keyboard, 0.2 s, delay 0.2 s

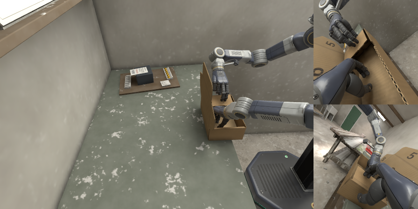R 290 645 802, -6 93 -37, -1 -37 -93, 54, tips 15 13 124, 24 81 125, 6 83 125, -10 40 66, -22 39 60. L 243 705 665, -24 97 1, 9 3 -100, 24, tips 15 -27 124, 24 -67 126, 6 -66 125, -10 -40 67, -22 -39 59. Base. Camera 1575, -5 64 77, 100 9 0

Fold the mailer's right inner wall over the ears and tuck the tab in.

R> a2 f2 i4 j1 x3 thumb -1 -22 4 index 1 10 1 middle 0 7 2 ring 0 0 3 little 0 0 3 L> z8
